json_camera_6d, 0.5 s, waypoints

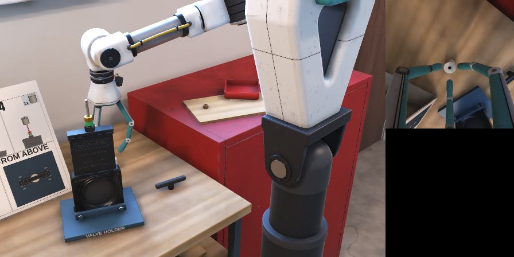R -227 57 1245, 1 89 46, 65 34 -68, 40, tips 0 -26 200, 23 13 199, -23 13 200. Camera 691, -1 -89 -46
{"arm": {"position": [-0.227, 0.057, 1.245], "rotation": [0.758, -0.305, 0.576, 0.652, 0.343, -0.676], "gripper": 0.040, "thumb": [0.000, -0.026, 0.200], "index": [0.023, 0.013, 0.199], "middle": [-0.023, 0.013, 0.200]}}

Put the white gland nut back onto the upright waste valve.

{"arm": {"position": [-0.226, 0.098, 1.266], "rotation": [0.758, -0.304, 0.576, 0.652, 0.344, -0.676], "gripper": 0.040, "thumb": [0.000, -0.026, 0.200], "index": [0.023, 0.013, 0.199], "middle": [-0.023, 0.013, 0.200]}}
